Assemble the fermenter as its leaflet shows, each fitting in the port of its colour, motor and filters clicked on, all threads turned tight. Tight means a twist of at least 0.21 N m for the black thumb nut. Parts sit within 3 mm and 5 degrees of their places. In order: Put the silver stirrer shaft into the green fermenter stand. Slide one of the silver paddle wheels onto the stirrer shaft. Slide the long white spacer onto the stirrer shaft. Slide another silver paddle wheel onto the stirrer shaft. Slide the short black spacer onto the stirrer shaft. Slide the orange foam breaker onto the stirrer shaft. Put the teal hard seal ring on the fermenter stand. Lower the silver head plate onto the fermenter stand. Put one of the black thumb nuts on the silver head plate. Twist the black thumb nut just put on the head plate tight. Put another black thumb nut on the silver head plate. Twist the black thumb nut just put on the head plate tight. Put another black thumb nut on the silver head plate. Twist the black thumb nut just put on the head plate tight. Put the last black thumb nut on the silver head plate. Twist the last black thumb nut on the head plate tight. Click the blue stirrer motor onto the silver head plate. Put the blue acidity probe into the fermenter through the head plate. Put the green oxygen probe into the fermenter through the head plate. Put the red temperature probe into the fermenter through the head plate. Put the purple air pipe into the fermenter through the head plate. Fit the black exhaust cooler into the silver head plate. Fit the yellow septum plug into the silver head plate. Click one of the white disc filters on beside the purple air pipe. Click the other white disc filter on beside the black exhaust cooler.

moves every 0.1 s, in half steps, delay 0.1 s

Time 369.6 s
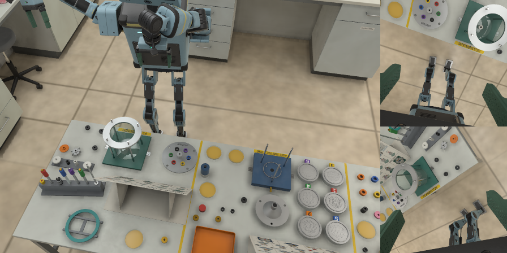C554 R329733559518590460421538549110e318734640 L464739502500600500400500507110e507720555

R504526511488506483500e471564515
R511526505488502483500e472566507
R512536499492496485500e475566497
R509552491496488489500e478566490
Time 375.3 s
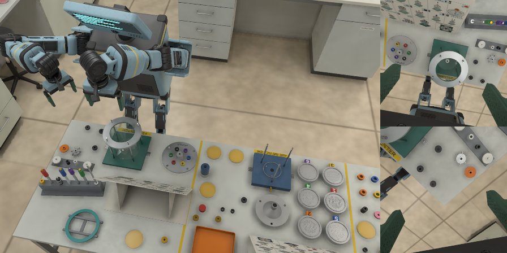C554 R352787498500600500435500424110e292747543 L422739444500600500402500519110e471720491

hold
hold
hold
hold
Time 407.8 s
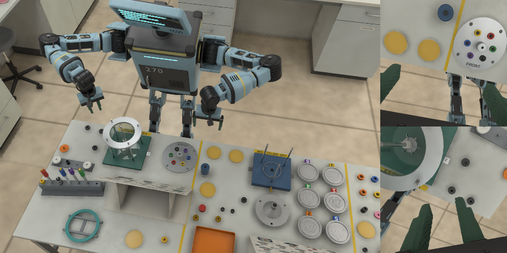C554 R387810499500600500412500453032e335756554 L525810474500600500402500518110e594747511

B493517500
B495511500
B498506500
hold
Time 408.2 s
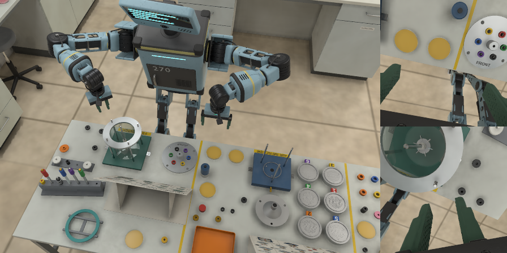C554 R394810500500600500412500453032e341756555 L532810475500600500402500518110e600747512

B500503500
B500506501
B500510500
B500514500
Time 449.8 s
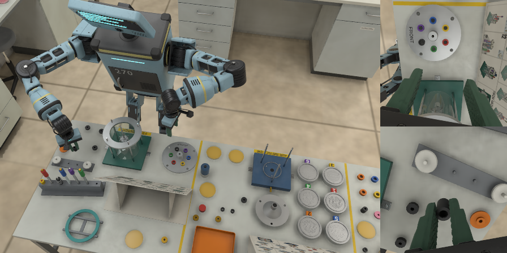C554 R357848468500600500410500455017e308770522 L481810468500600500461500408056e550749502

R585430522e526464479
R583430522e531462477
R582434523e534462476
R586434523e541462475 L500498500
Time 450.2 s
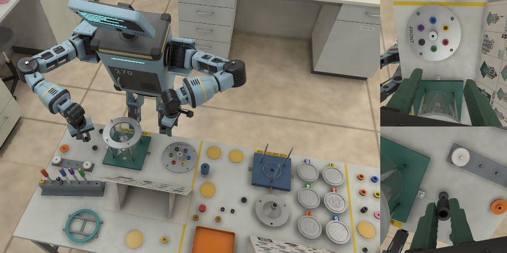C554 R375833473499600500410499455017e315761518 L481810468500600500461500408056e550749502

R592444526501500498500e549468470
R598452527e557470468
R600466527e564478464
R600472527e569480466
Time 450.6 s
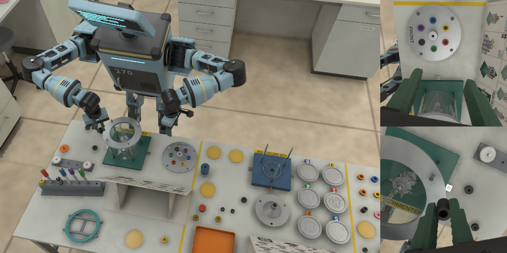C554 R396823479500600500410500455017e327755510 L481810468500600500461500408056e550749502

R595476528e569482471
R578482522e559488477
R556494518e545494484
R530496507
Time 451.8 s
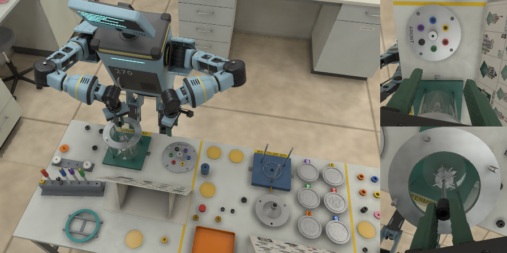C554 R413824486500600500410500455017e340754505 L481810468500600500461500408056e550749502

R500522500
R500532500
R500542500
R500550500
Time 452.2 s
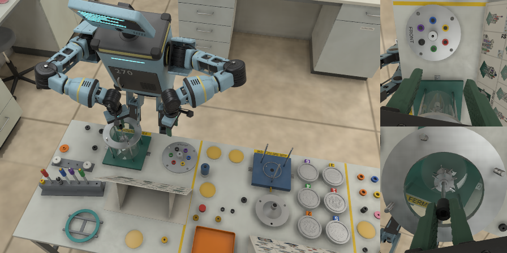C554 R413831486500600500410500455017e340758503 L481810468500600500461500408056e550749502

R498552499e505524494
R500552500e505522494
R499550502
R500540500
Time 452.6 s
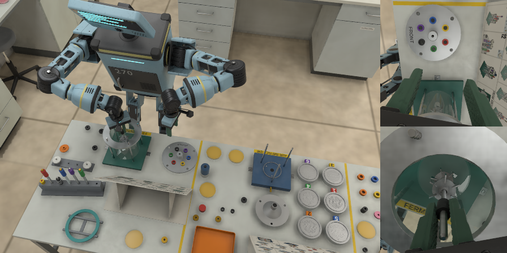C554 R413841486500600500410500455017e341762502 L481810468500600500461500408056e550749502

R498530499
R500516500
hold
hold
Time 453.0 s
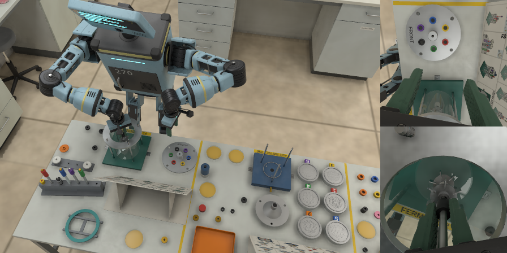C554 R413846486500600500410500455017e342766502 L481810468500600500461500408056e550749502

R500500500500500500515
hold
hold
hold
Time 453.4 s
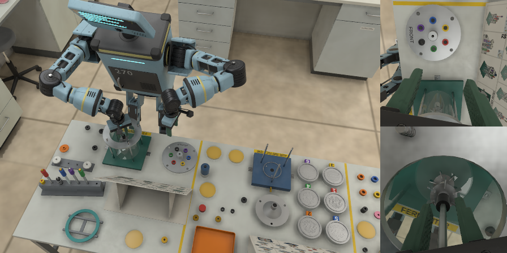C554 R413846486500600500410500455032e342766502 L481810468500600500461500408056e550749502

hold
hold
R498472499
R498440499
R501414498e493448510
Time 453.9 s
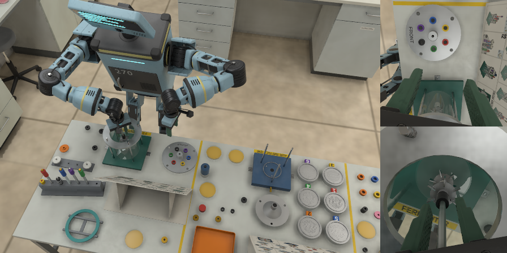C554 R413842486500600500410500456032e341765502 L481810468500600500461500408056e550749502

R496406500502500501538e489444515
R469420501e465456523
R436446500e441474532
R411478502e421490540
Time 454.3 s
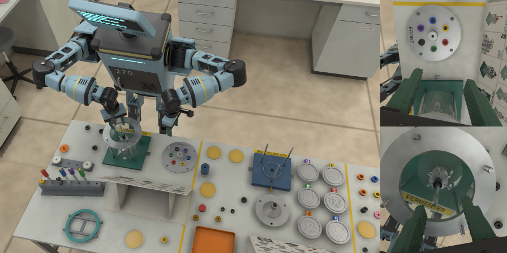C554 R408824486500600500410500456054e337755505 L481810468500600500461500408056e550749502

R397500502e413502547
R394518503e413512552
R397526502
R398536500
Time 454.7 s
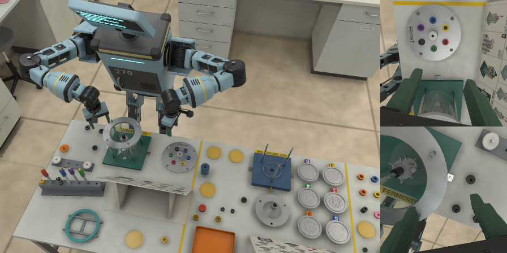C554 R383826486500600500410500456070e315756519 L481810468500600500461500408056e550749502

R404544501
R411556502
R415566502499500502500e457530544
R420572502
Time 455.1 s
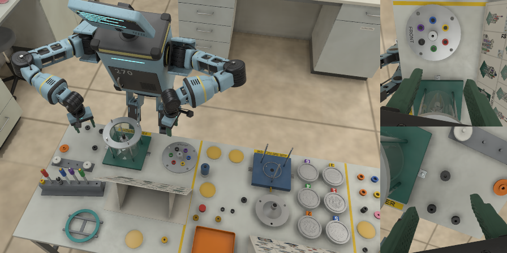C554 R363838487500600500410500455070e303763530 L481810468500600500461500408056e550749502

R424574502
R424576502
R422576501
R424574502
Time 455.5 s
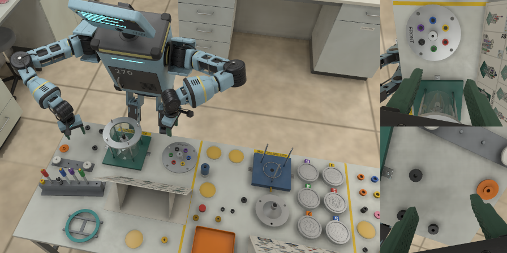C554 R347854487500600500410500455070e296772538 L481810468500600500461500408056e550749502

R424574502e485526526
R427570501e487522523
R430566502e491524520
R444556502e493522514
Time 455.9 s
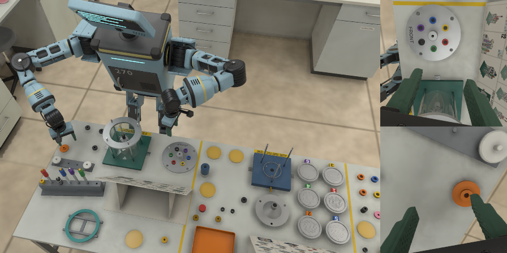C554 R331870488500600501410501455070e293778543 L481810468500600500461500408056e550749502

R461536499e497512507
R481520502
hold
hold
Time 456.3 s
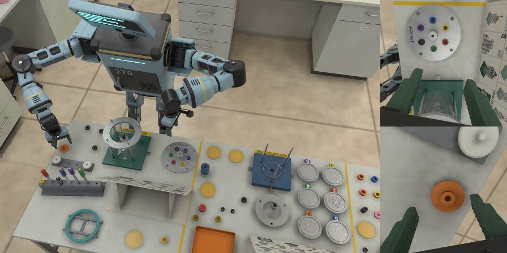C554 R325875488500600500410500456070e293779544 L481810468500600500461500408056e550749502

hold
R495520497
R491540496
R494544499
R498536499
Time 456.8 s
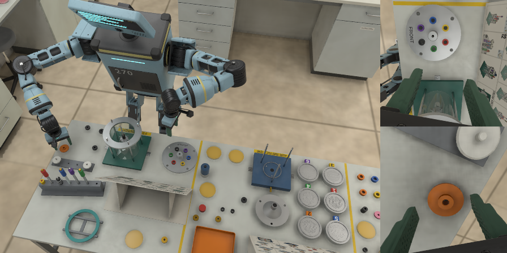C554 R324881487500600501410500456070e294783542 L481810468500600500461500408056e550749502

R500520500
R500506500
hold
R500500500500500500460
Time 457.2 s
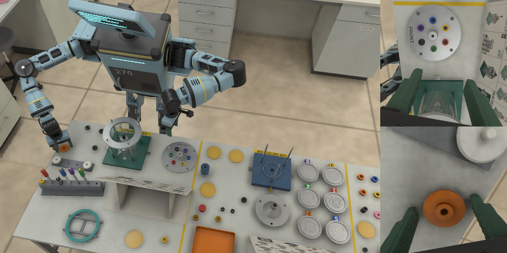C554 R324884487500600500410500456070e295784542 L481810468500600500461500408056e550749502

R500500500500500500460
R500500500500500500460
R500500500500500500490
R500500500500500500490
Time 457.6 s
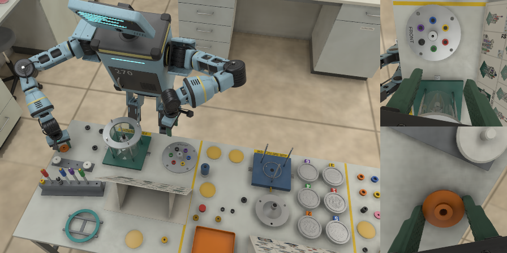C554 R324884487500600500410500456051e295784542 L481810468500600500461500408056e550749502

R500500500500500500490
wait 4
R505472498
R516444499
R541428497e497464501
R564426495e505464485
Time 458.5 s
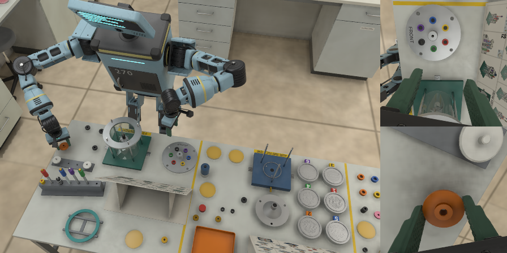C554 R328874487500600500410500456051e294779543 L481810468500600500461500408056e550749502

R577424492e511468477
R580428494e515472474
R579426493e519468469
R578428495e520468467
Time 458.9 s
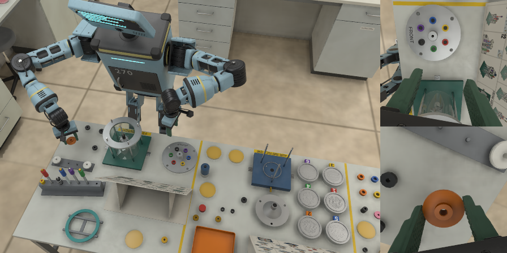C554 R345858485500600500410500456051e297773537 L481810468500600500461500408056e550749502

R580426496e523468465
R580424494e530464461
R580426494e535462459
R579426493e539462459
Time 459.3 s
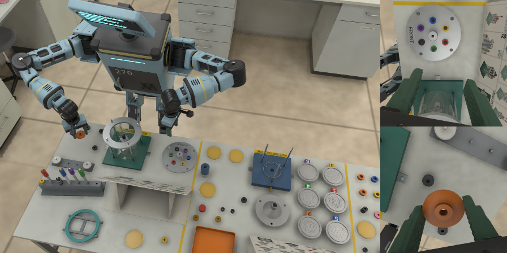C554 R360844484500600500410500456051e301767531 L481810468500600500461500408056e550749502

R580426494e543462461
R583432493e548464459
R592448493e558470452
R598466494e570478447
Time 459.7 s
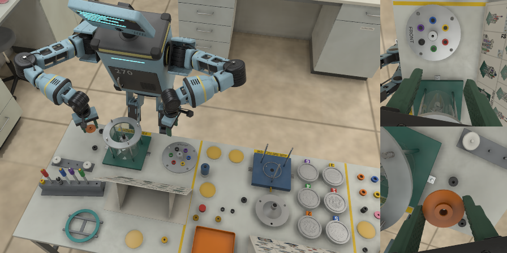C554 R378828483499600500410499455051e311759521 L481810468500600500461500408056e550749502

R604470492e578480448
R605472492e582484453
R603480493e584488458
R598488494e582494463
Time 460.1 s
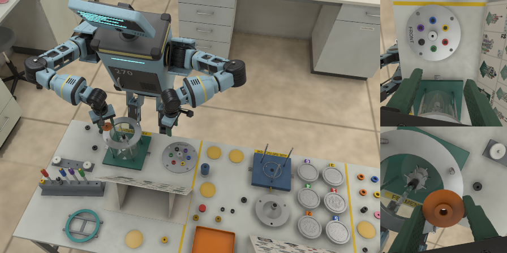C554 R403822481499600500410499455051e333754508 L481810468500600500461500408056e550749502

R578492495e566496474
R555496497e545498484
R528498498499500497500
R507498499
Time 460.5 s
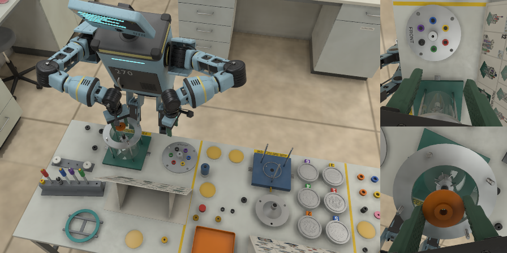C554 R416821480500600500410500455051e344753503 L481810468500600500461500408056e550749502

hold
hold
R494508513
R486514524
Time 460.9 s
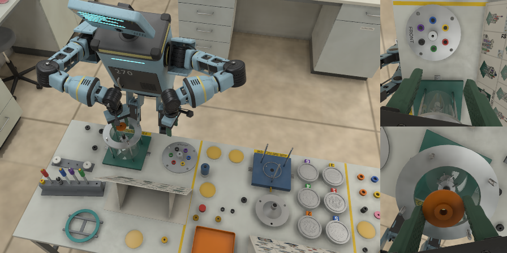C554 R416821481500600500411500455051e343753504 L481810468500600500461500408056e550749502

R484518528501500503500
R487518523
R494520513
R498520504
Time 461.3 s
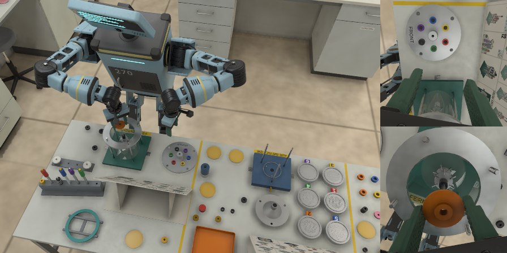C554 R413825486499600500410499455051e341755504 L481810468500600500461500408056e550749502

R500524500
R500532500
R500542500
R500550500e504522495
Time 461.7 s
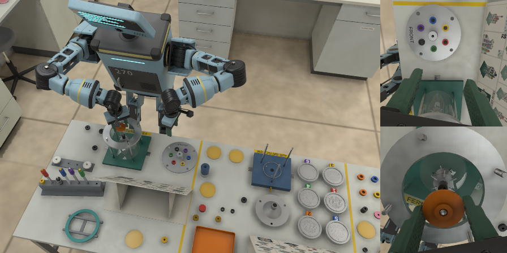C554 R413832486499600500410499455051e341759503 L481810468500600500461500408056e550749502

R500554500e507524494
R500552500e505526494
R499546502e503526495
R498530499e504516497
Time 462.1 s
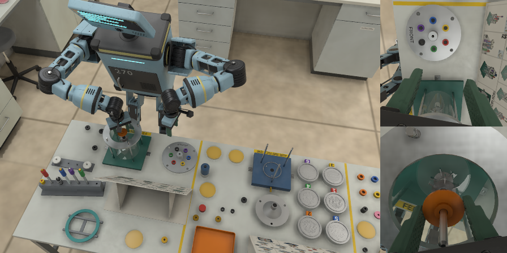C554 R413843486499600501410499455051e342763502 L481810468500600500461500408056e550749502

R500514500
R500506500
hold
hold
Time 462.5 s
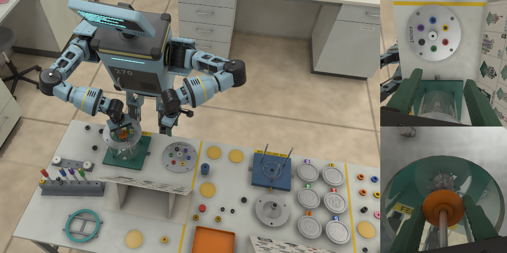C554 R413846486499600500410499455051e343765502 L481810468500600500461500408056e550749502

R500500500500500500515
hold
hold
hold
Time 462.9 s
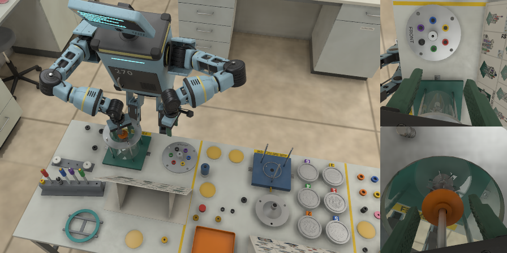C554 R413846486499600500410499455066e343765502 L481810468500600500461500408056e550749502

hold
hold
hold
hold
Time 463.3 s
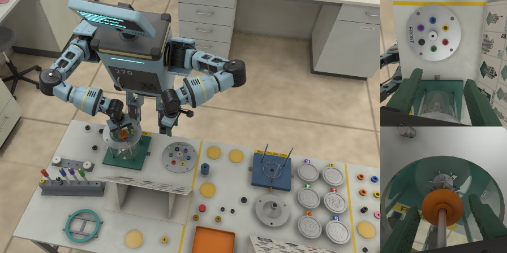C554 R413846486499600500410499455066e343765502 L481810468500600500461500408056e550749502

hold
R500472500
R501440498
R501416498
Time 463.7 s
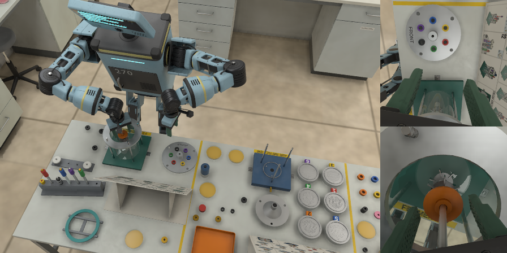C554 R413841486499600500411499455066e342764502 L481810468500600500461500408056e550749502

R495408502501500498500
R467416504499498497500e461452526
R437438508500496500500e439460535
R413460512500494500500e421480545
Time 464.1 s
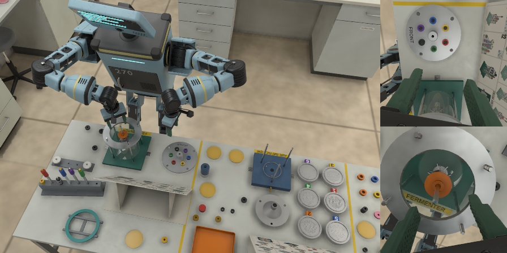C554 R406822487500600500411500454066e333752508 L481810468500600500461500408056e550749502

R400476515500492500500e411494553
R396480515500492500500e412496560
R396484515502494501500e416502564
R396482513502494501500e421506569
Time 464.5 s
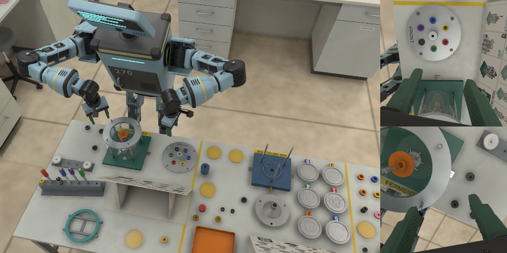C554 R384817490500600500414500449066e314752521 L481810468500600500461500408056e550749502

R398480514500492500500e426504576
R396484515501492503500
R396482515499494502500
R400484515500494500500
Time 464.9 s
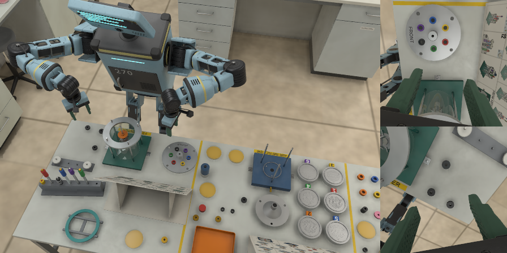C554 R361813493500600500417500445066e299754538 L481810468500600500461500408056e550749502

R405484513502494501500
R425486509501494503500
R448490506e481504540
R474496503e492496521
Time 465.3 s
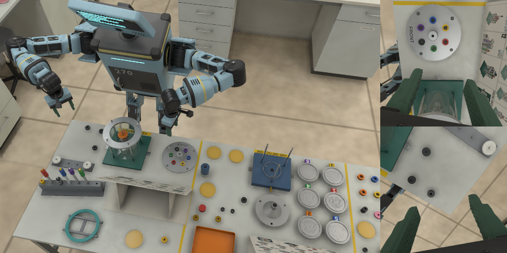C554 R345810496500600500419500441066e291757551 L481810468500600500461500408056e550749502

hold
hold
hold
hold
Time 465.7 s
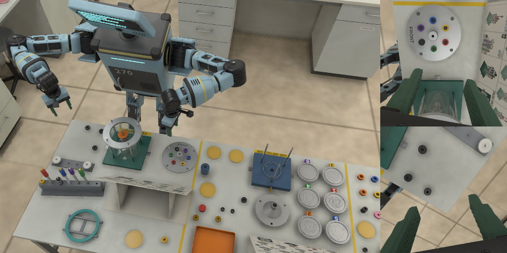C554 R344810496500600500419500441066e291757552 L481810468500600500461500408056e550749502

B500499505
B500498514
B499497524
R498500499 B499496533
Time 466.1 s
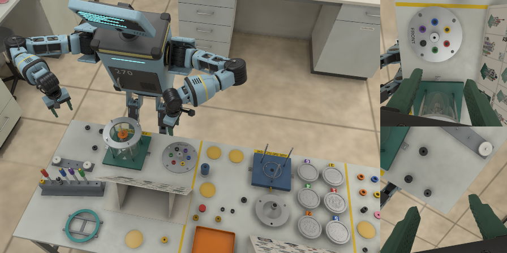C554 R346810493500600500421500438066e292757547 L484810470500600500464500407056e552749507

B499495542
B499494551
R500500500 B499492558
B499491565
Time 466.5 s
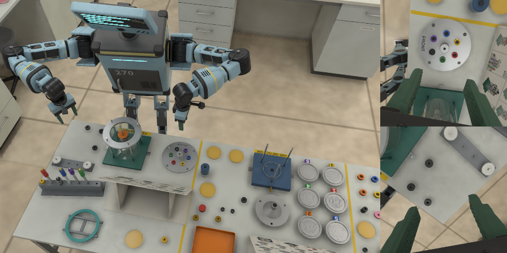C554 R357810482500600500431500427066e295757527 L497810480500600500479500402056e559749527

B499491570
B499491573
B499490577
B499489579
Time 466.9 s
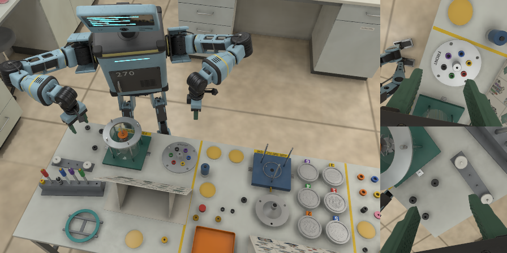C554 R373810470500600500447500415066e302757507 L511810496500600500498500400056e562749549

B499489580
B499490580
B499490579
B499490576
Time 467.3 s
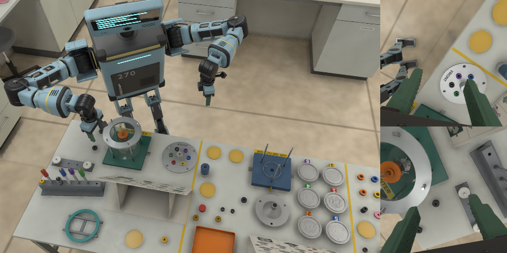C554 R395810461500600500469500405066e318757479 L523810518500600500522500402056e560749582

B499491571
B499492564
B499492558
B500493551
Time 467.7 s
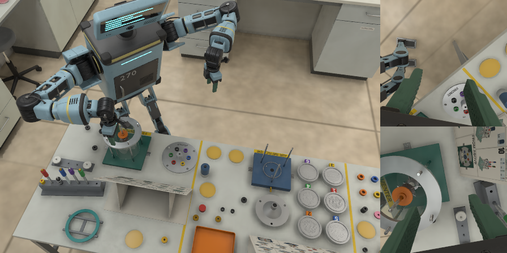C554 R419810457500600500491500400066e342757454 L530810542500600500544500410056e549749617

B500494544
B499495536
B499497526
B500498515
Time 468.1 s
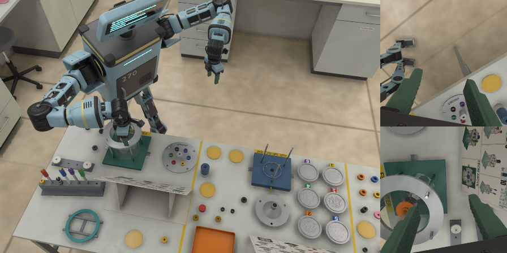C554 R430810456500600500503500400066e354757445 L531810554500600500554500416056e542749630

B500499506
hold
hold
hold
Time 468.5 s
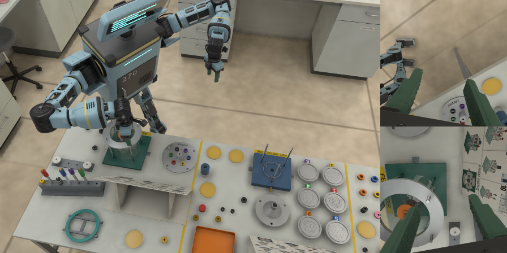C554 R431810456500600500504500400066e356757444 L531810555500600500554500416056e541749632

hold
hold
R484502483500510500470
R467502467500520500500
R452502453500528500500
